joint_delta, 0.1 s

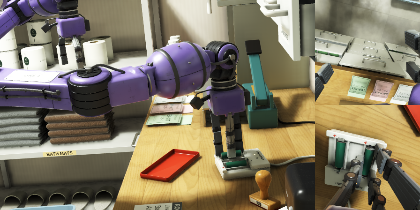R joints 93 65 -51 55 79 -94 24, 723 -401 51, 2 -1 -100, 24 97 0, 15. L joints 119 83 -63 124 113 -99 72, 452 162 223, 0 0 -100, 0 100 0, 128. Torso joints 417. Camera 170 -1532 554, 30 91 -28, 94 -34 -10

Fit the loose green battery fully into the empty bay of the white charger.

R500500502496503498497510 L500500500500500500500500
